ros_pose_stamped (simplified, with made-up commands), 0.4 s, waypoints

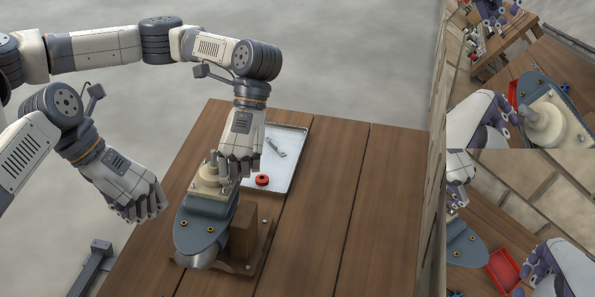R 462 -103 288, -1 0 -100, 99 -10 -1, 5, tips 17 33 106, 18 61 108, 6 44 74, -10 40 66, -21 39 60. L 580 95 219, 0 0 -100, 10 100 0, 18, tips 16 -23 107, 17 -68 108, 7 -44 66, -10 -41 60, -21 -40 54. Base. Camera 767 -799 1012, -18 76 -62, 98 20 -3
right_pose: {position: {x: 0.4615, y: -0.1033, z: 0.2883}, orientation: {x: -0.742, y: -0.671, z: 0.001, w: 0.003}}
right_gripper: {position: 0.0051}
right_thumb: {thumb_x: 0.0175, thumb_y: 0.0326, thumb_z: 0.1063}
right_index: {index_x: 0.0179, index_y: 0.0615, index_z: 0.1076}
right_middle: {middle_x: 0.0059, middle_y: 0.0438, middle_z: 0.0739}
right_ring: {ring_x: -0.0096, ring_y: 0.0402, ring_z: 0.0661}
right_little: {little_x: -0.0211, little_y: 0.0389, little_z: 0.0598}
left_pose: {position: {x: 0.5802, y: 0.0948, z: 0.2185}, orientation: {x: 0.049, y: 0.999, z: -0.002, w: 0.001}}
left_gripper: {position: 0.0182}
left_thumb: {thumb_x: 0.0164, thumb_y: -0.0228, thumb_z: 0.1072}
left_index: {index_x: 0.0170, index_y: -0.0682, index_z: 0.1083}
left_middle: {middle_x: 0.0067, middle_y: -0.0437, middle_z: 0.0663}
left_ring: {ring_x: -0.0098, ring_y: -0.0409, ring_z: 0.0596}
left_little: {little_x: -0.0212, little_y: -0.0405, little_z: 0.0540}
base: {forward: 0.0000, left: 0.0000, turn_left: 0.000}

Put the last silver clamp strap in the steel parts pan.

right_pose: {position: {x: 0.4618, y: -0.1031, z: 0.2883}, orientation: {x: -0.742, y: -0.671, z: 0.001, w: 0.003}}
right_gripper: {position: 0.0048}
right_thumb: {thumb_x: 0.0174, thumb_y: 0.0326, thumb_z: 0.1070}
right_index: {index_x: 0.0185, index_y: 0.0614, index_z: 0.1075}
right_middle: {middle_x: 0.0058, middle_y: 0.0440, middle_z: 0.0742}
right_ring: {ring_x: -0.0097, ring_y: 0.0402, ring_z: 0.0654}
right_little: {little_x: -0.0209, little_y: 0.0389, little_z: 0.0598}
left_pose: {position: {x: 0.5804, y: 0.0949, z: 0.2346}, orientation: {x: 0.049, y: 0.999, z: -0.002, w: 0.001}}
left_gripper: {position: 0.0034}
left_thumb: {thumb_x: 0.0175, thumb_y: -0.0307, thumb_z: 0.1043}
left_index: {index_x: 0.0190, index_y: -0.0577, index_z: 0.1043}
left_middle: {middle_x: 0.0067, middle_y: -0.0442, middle_z: 0.0643}
left_ring: {ring_x: -0.0098, ring_y: -0.0420, ring_z: 0.0573}
left_little: {little_x: -0.0214, little_y: -0.0414, little_z: 0.0517}
base: {forward: 0.0000, left: 0.0001, turn_left: 0.000}
